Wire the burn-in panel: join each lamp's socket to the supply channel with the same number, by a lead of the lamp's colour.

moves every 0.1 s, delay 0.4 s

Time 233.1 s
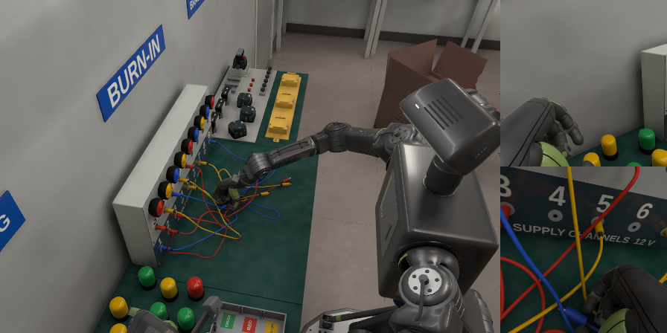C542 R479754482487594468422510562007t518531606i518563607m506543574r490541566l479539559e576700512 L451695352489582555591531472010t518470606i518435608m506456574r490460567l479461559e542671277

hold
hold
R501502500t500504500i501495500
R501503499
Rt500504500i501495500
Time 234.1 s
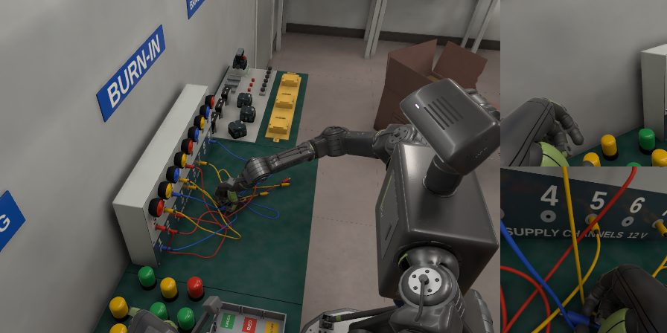C542 R478755481484594470428510568001t518534606i519558607m506543574r490541566l479539559e574702510 L451695352489582555591531472010t518470606i518435608m506456574r490460567l479461559e542671277

Rt501507497m500500497l501500497
Ri501493497m500500497r500500497
Rt500507497m500500497r500500497l501501497
Rm500500497
R502501501t501510495i502491495m500500497r500500497l500500498
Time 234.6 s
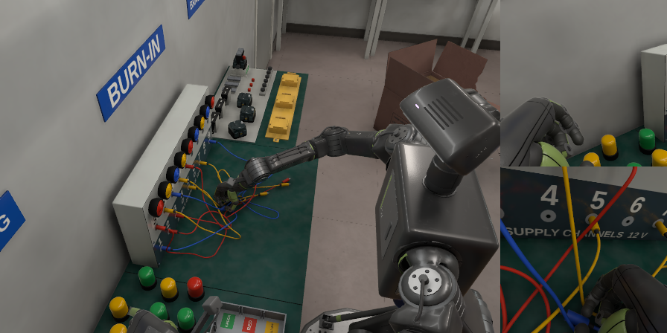C542 R478755481484594470428510568001t518534606i519557607m506543571r490541563l479539557e574702510 L451695352489582555591531472010t518470606i518435608m506456574r490460567l479461559e542671277

R504498504t501515492i503486492m500500497l500500498
R507494507t502516491i503485491m500500497r499501497l500500498
R511488511t501516491i503484491m500500497l500501498e509489512
R513483514t501517491m500501498
R512479513499501501500r500501499l500501499
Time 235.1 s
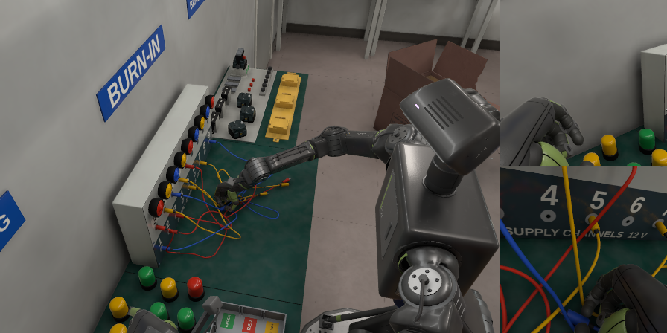C542 R478754481485594470428510568000t518535606i519556607m506543567r491540559l479540554e575702511 L451695352489582555591531472010t518470606i518435608m506456574r490460567l479461559e542671277

R509480510499503501500t501517490i504484489m500501499r500501499l500501499
R507482507499506502500
R505484504498509503500
R504484505498512504500
R503482506498514504500
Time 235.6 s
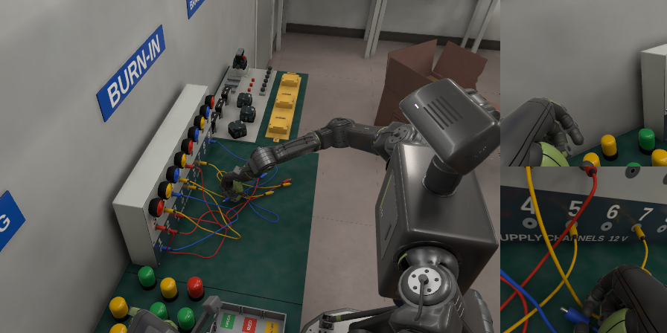C542 R484746487483594469429510570000t519535606i518556608m506544563r490542557l478541552e580696517 L451695352489582555591531472010t518470606i518435608m506456574r490460567l479461559e542671277

R502480508498516505500
R500481510499517506500
R497483511499517506500
R494485512499517505500
R492486514500517505500
